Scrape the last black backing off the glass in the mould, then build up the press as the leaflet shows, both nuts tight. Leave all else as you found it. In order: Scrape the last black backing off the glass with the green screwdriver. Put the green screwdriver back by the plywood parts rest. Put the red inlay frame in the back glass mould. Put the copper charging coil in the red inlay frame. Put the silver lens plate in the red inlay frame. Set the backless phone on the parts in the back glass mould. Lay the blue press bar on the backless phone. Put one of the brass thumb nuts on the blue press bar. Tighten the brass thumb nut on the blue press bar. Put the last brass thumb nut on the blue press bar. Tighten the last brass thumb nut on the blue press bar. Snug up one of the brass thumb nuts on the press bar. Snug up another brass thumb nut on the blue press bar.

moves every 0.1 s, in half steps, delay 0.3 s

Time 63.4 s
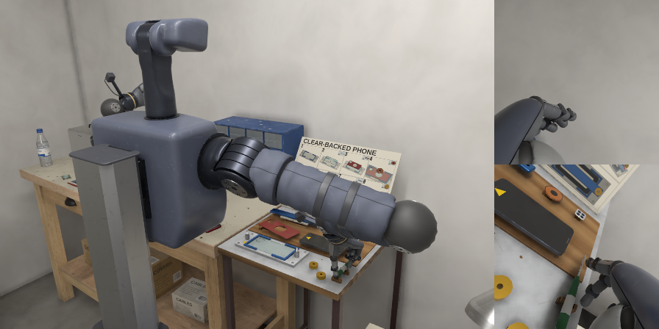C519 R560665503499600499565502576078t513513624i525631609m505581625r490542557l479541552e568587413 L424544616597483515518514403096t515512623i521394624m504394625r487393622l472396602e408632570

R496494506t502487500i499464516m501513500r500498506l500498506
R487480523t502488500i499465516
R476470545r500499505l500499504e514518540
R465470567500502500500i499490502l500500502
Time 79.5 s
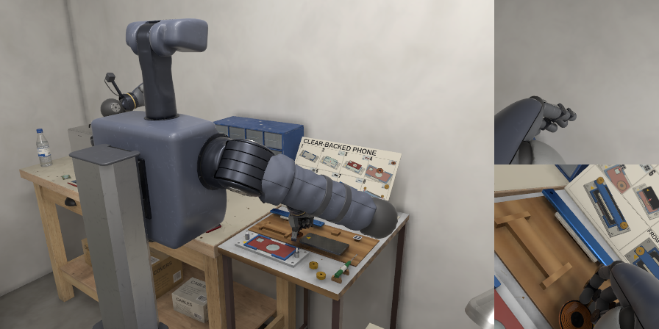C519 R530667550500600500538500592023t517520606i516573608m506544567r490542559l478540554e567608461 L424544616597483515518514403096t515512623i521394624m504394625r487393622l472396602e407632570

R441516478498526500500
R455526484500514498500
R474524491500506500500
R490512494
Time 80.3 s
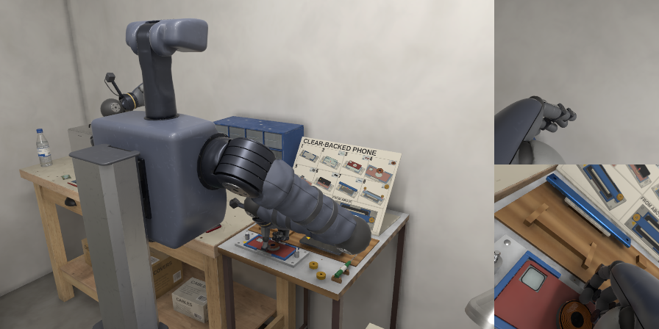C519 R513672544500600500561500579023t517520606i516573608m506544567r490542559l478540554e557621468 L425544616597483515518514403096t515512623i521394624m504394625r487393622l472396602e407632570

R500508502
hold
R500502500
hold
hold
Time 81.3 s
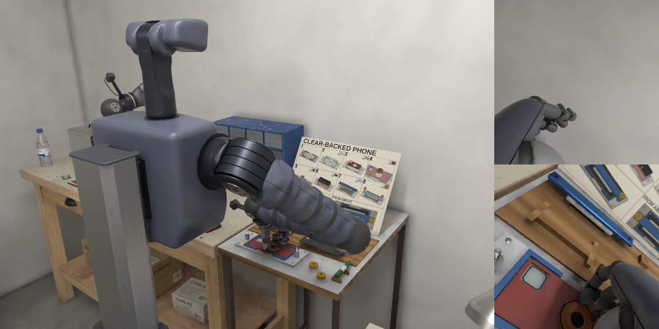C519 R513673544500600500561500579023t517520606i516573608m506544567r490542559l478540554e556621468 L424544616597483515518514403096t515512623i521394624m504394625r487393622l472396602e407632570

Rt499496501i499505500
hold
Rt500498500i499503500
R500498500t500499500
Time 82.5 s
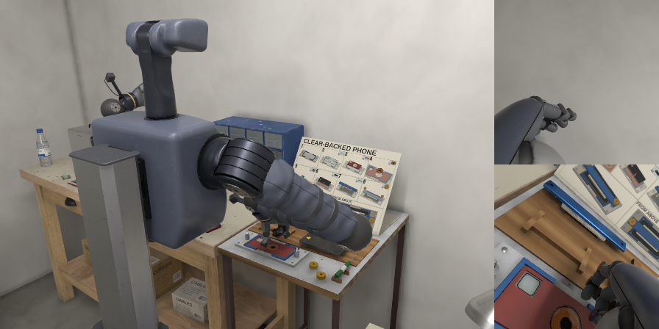C519 R513667544500600500561500579031t516515607i516578608m506544572r490542562l478540557e558619469 L424544616597483515518514403096t515512623i521394624m504394625r487393622l472396602e407632570

R504498500t501504499i501496500r500499503l501499502
R526490503500498498500t501505499i501495500
R548482508500492498500i501495500
R560484510500480500500t500504500i500496500
R562490508500470502500t500503500
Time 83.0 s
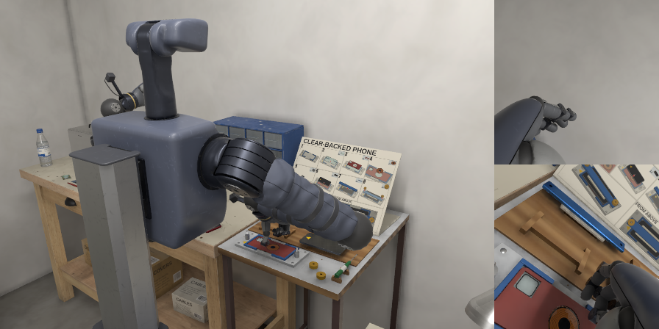C519 R514666544500600500561500579028t516517607i516576608m506544574r490541565l478540559e559618468 L424544616597483515518514403096t515512623i521394624m504394625r487393622l472396602e407632570

R558494506500466500500t500501500i500498499r500500499l500500499
R552498506500464500500i500499500r500499500l500499500
R548500506500462500500i500498500
R548500506500464500500t500502499i500497499m500500498r500500498l500500498
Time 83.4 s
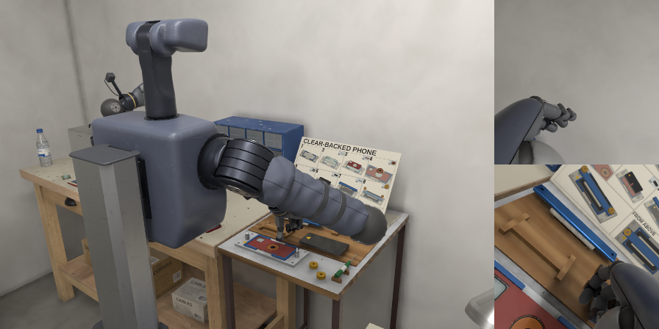C519 R527664546500600500547500588021t516522606i517571608m506544574r490541566l479539560e567609460 L425544616597483515518514403096t515512623i521394624m504394625r487393622l472396602e407632570

R548500506500464502500t501501500i500501500m500500501r500501500l500501500e521456477
R548500506500464502500m500500501r500500501
R548500506500464500500
R548500506500462500500
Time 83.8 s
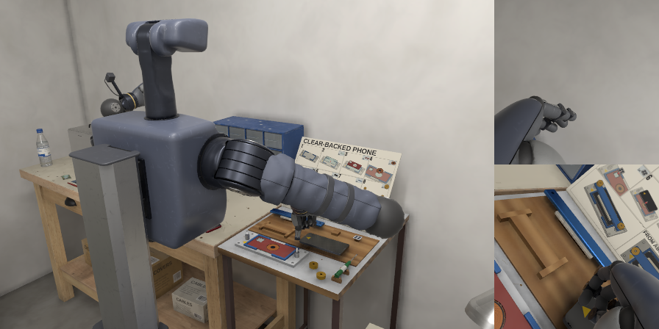C519 R538664548500600499520501598019t516523606i517569607m506544573r490540565l478539558e572600453 L424544616597483515518514403096t515512623i521394624m504394625r487393622l472396602e407632570

R548500506500464500500
R548498506500464500500
R548498506500464500500
R550500506500464500500
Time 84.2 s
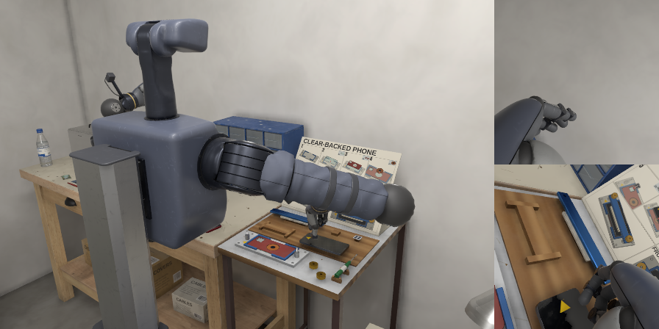C519 R549664549500600499492501600020t517523606i517571607m506544574r490540566l478540559e575592452 L424544616597483515518514403096t515512623i521394624m504394625r487393622l472396602e407632570

R548500506500462500500
R546498506500462500500
R546500506500462500500
R546500506500462500500
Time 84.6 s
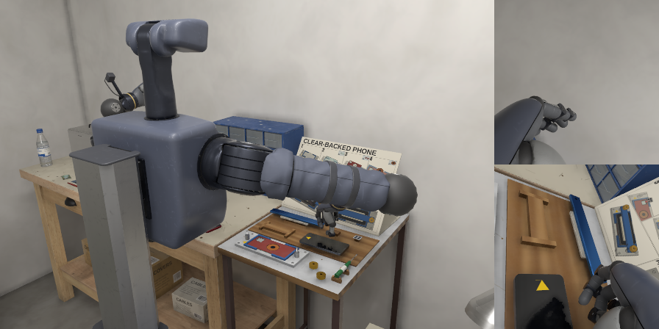C519 R560664551501600499466501594020t517523606i517571607m506544574r490540566l478540559e575589455 L424544616597483515518514403096t515512623i521394624m504394625r487393622l472396602e407632570

R548500506502462500500
R548502508502462500500e488508549
R552510508500464500500e482506563
R556516508500468498500
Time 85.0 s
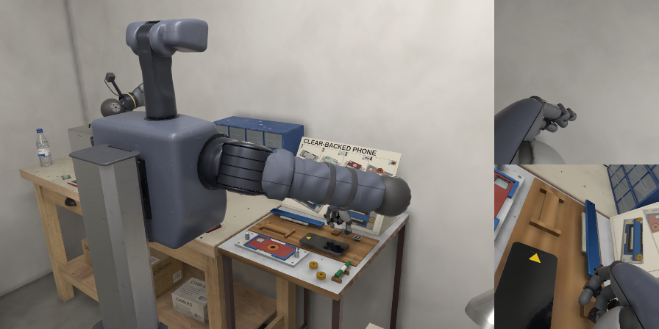C519 R570663552500600499441501581020t517523606i517571607m506544574r490540566l478540559e573593462 L424544616597483515518514403096t515512623i521394624m504394625r487393622l472396602e407632570

R548526506500478498500
R534532505
R518522501
hold
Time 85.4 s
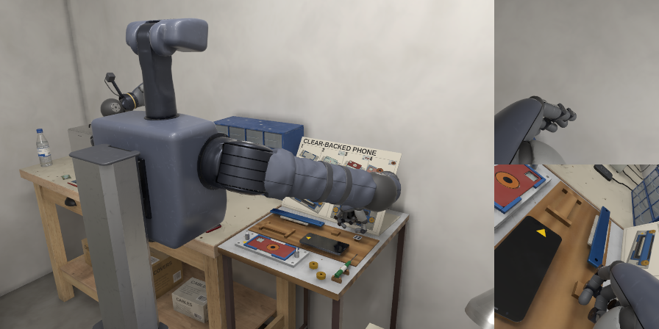C519 R582666554500600500423500563020t517523606i517571607m506544574r490540566l478540559e568596476 L424544616597483515518514403096t515512623i521394624m504394625r487393622l472396602e407632570

hold
hold
R502514500500498500500
R502526500
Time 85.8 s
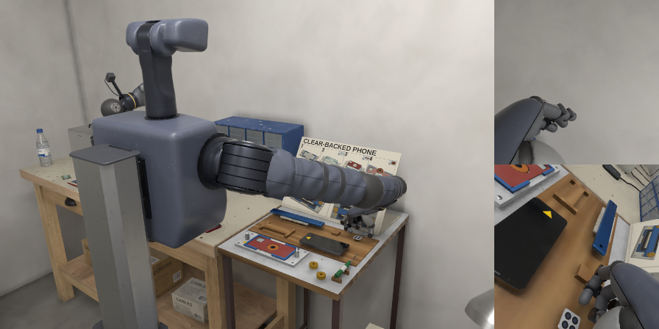C519 R585670555500600500421500562020t517523606i517571607m506544574r490540566l478540560e566597480 L424544616597483515518514403096t515512623i521394624m504394625r487393622l472396602e407632570

hold
R500504500
R500500498500500500500
R500500498
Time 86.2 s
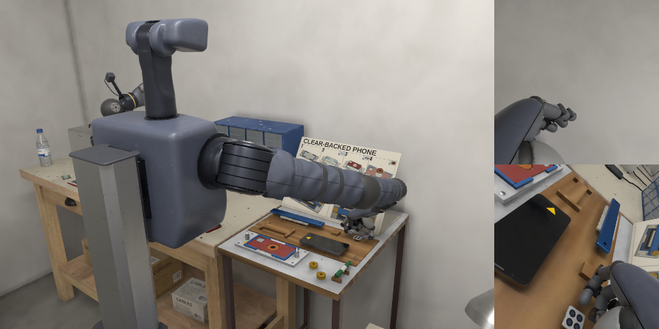C519 R585673554500600500421500561020t517523606i517571607m506544574r490540566l478540560e564599482 L424544616597483515518513402096t515512623i521394624m504394625r487393622l472396602e407632570

hold
hold
hold
R500498502
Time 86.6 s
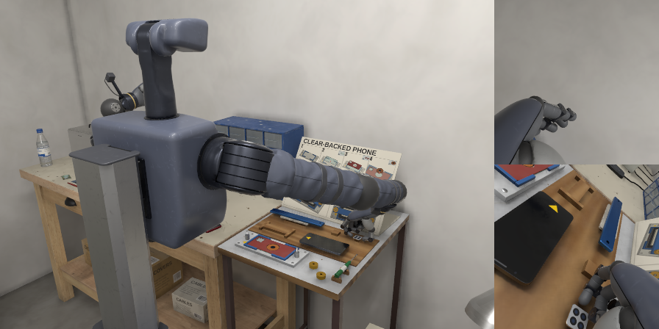C519 R585673554500600500421500561020t517523606i517571607m506544574r490540566l478540560e564599482 L424544616597483515518514403096t515512623i521394624m504394625r487393622l472396602e407632570

R498496502500502500500
hold
hold
hold
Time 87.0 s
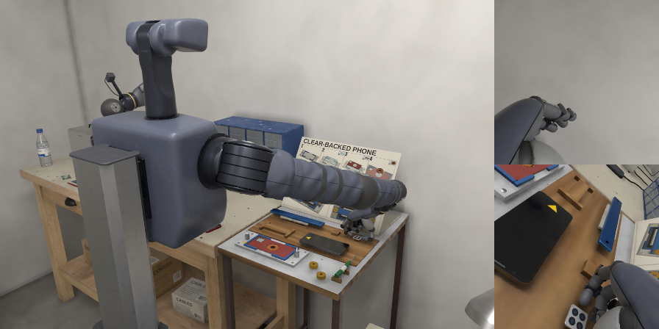C519 R585673555500600500421500562020t517523606i517571607m506544574r490540566l478540560e565599482 L424544616597483515518514403096t515512623i521394624m504394625r487393622l472396602e407632570

Rt500504500i500496500
Rt500505500i500495500
Ri501495500
Ri501495500
Rt500501500i500495500
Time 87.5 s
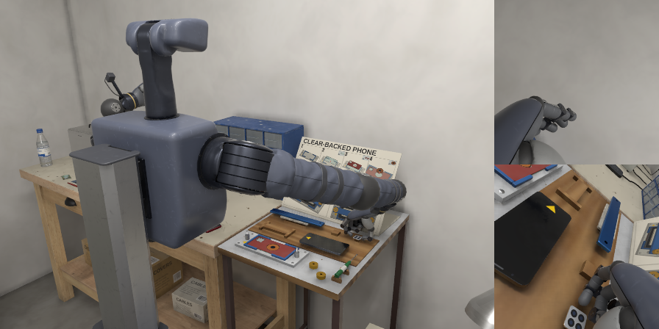C519 R585673555500600500421500562016t517525606i517568608m506544574r490540566l478540560e565599482 L424544616597483515518514403096t515512623i521394624m504394625r487393622l472396602e407632570

Rt500502500i500495500
Ri500499500
Rt500501499i500498499m500500499r500500499l501500499
Rt500502498m500500497r500500497l501500498
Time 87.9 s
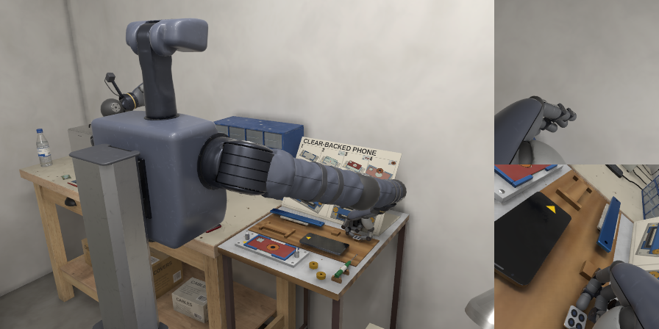C519 R585673555500600500421500562011t517527607i518563608m506544574r490540566l478540560e565599482 L424544616597483515518514403096t515512623i521394624m504394625r487393622l472396602e407632570

Rt500503498i501495498l500500497
Rt500503499m500500497r500500497
Rm500500497r500500497l500500498
Rm500500497l500501498
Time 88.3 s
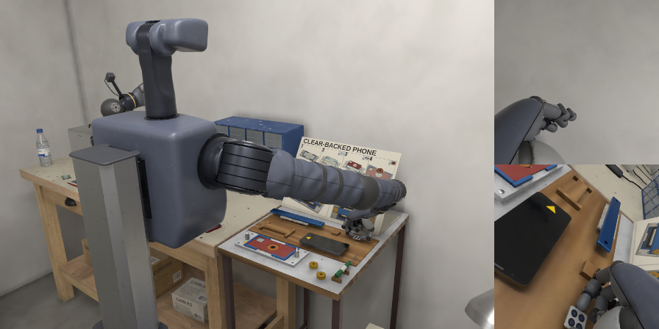C519 R585673555500600500421500562011t517528606i518564608m506544572r490540564l479540557e565598482 L424544616597483515518514403096t515512623i521394624m504394625r487393622l472396602e407632570

R498498500
R478484501m500501498r500501498l500501498
R456470502500504500500
R440470502500516500500
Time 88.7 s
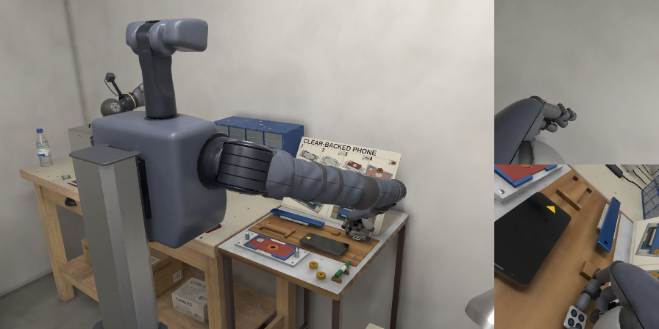C519 R585673555500600500421500562010t518528607i518564608m506544568r490540561l478540555e565598482 L424544616597483515518514403096t515512623i521394624m504394625r487393622l472396602e407632570

R430478503500528500500e528480437
R432488501500534500500
R438494502500536502500
R442500504500538502500
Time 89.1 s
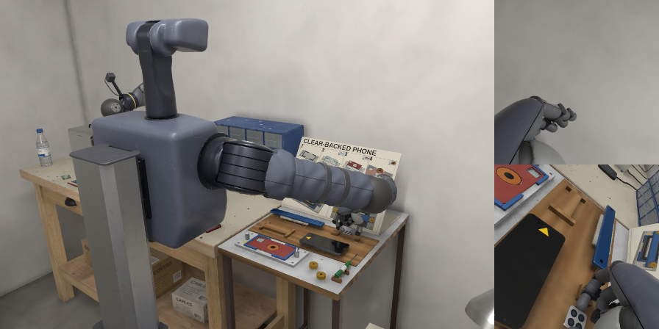C519 R573667555501600499429501570011t518528607i518564608m506545567r491541559l478541554e571595469 L424544616597483515518514403096t515512623i521394624m504394625r487393622l472396602e407632570

R442500502500538500500r499501499
R442498502500538500500
R444498502500538502500
R442500502500536502500
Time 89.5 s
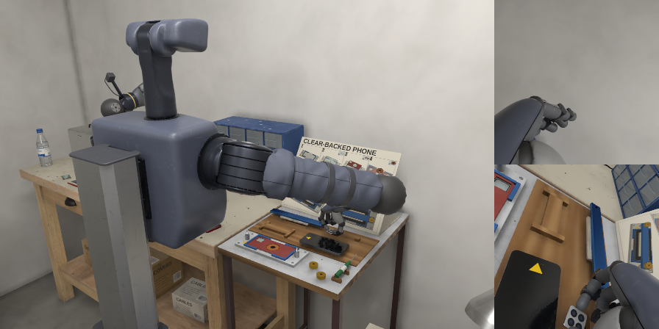C519 R559667556501600499451501587011t518528607i518564608m506545567r490541559l478541554e574592462 L425544616597483515518514402096t515512623i521394624m504394625r487393622l472396602e407632570

R442502502500536502500
R444500504500538500500
R444500502500538500500
R444498502500538500500
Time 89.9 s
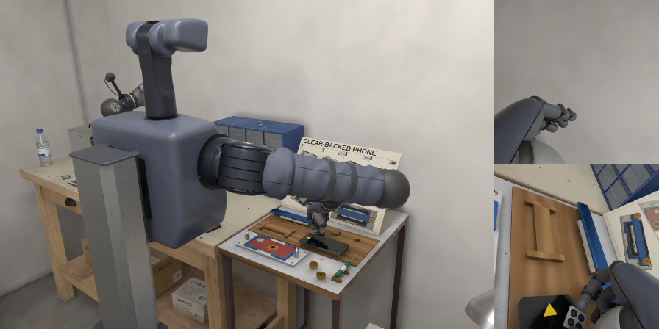C519 R547667556500600499477501597011t518528607i518564608m506545567r490542559l478541553e574589462 L424544616597483515518514403096t515512623i521394624m504394625r487393622l472396602e407632570

R446500504500538500500
R446500504500538500500
R446500504500538500500
R444498504500538498500e474536539
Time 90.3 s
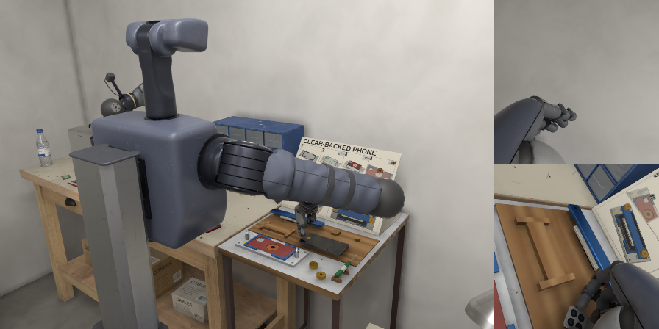C519 R534666556500600499505501600011t518528607i518564608m506545567r490542559l478541553e571598464 L424544616597483515518514403096t515512623i521394624m504394625r487393622l472396602e407632570

R444500502500538498500e470534545
R444500502500538500500
R444502502500536500500
R438506502500536500500
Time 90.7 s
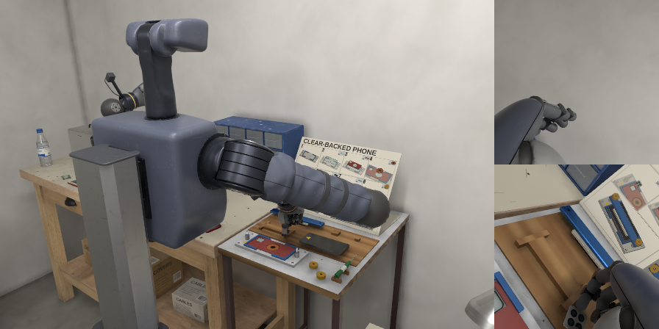C519 R522666557500600500534500594011t518528607i518564608m506545567r490542559l478541553e565606472 L424544616597483515518514403096t515512623i521394624m504394625r487393622l472396602e407632570

R436510502500534500500
R446520502498522498500
R460526502498510498500e465522527
R478518499e483508515
